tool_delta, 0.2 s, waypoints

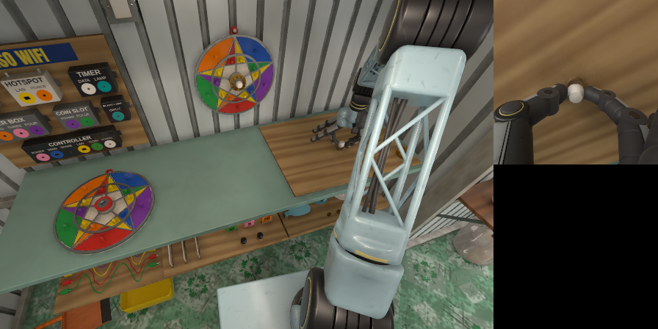R 407 673 723, -1 100 0, -95 -1 31, 19, tips 0 -22 175, 30 121 161, 0 20 177, -30 120 161. Base. Camera 723, 0 75 66, 100 0 0

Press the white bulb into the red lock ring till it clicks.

R500500494500500500484t500526488i500492506m500462479r500492506
